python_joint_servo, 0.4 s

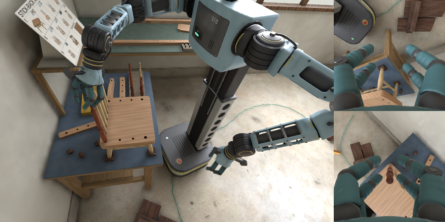R joints 85 5 -83 61 -111 67 -62, 634 61 1130, 42 24 -87, 50 -87 0, 25, tips 19 -21 131, 19 21 131, -19 21 131, -19 -21 131. L joints 86 110 -146 124 -128 32 73, 198 381 864, 15 -15 -98, 71 71 0, 50, tips 19 33 131, 19 -33 131, -19 -33 131, -19 33 131. Torso joints 845. Base. Camera 580 531 1595, -33 -54 -77, -90 43 9
right.servo_j([1.476, 0.080, -1.444, 1.063, -1.943, 1.172, -1.075])
right.gripper.move(0.025)
right.move_thumb(0.019, -0.021, 0.131)
right.move_index(0.019, 0.021, 0.131)
right.move_middle(-0.019, 0.021, 0.131)
right.move_ring(-0.019, -0.021, 0.131)
left.servo_j([1.509, 1.928, -2.556, 2.167, -2.231, 0.554, 1.278])
left.gripper.move(0.050)
left.move_thumb(0.019, 0.033, 0.131)
left.move_index(0.019, -0.033, 0.131)
left.move_middle(-0.019, -0.033, 0.131)
left.move_ring(-0.019, 0.033, 0.131)
torso.move(0.845)
base.move(0.000, 0.000, 0.000)

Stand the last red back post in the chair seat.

right.servo_j([1.534, 0.151, -1.412, 1.174, -1.903, 1.262, -1.052])
right.move_index(0.019, 0.020, 0.131)
left.servo_j([1.509, 1.929, -2.556, 2.168, -2.233, 0.555, 1.278])
left.gripper.move(0.049)
